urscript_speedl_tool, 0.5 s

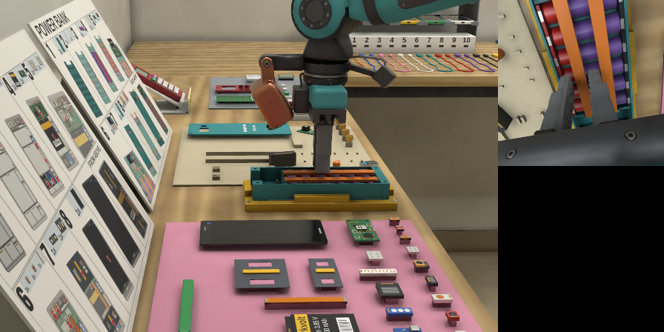R 110 333 1034, -1 100 0, 4 0 -100, 18. Camera 1208, 0 31 95, 100 -1 0

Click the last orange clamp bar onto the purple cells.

speedl(in_tool([0.007, -0.001, -0.001, 0.00, 0.00, 0.00]), a=5)
rq_move(214)
